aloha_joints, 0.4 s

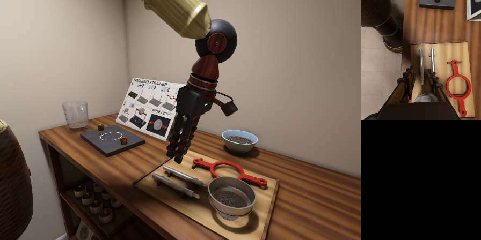R joints 55 37 21 69 9 67 -152, 432 -502 152, -2 27 -96, 100 5 -1, 34. Torso joints 293. Base. Camera 80 -757 384, 76 56 -32, 60 -80 3
[0.958, 0.645, 0.362, 1.208, 0.155, 1.163, -2.652, 0.26, 0.293, 0.000, 0.000, 0.000]

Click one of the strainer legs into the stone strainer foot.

[0.956, 0.720, 0.397, 1.185, 0.163, 1.072, -2.665, 0.26, 0.293, 0.000, 0.000, 0.000]
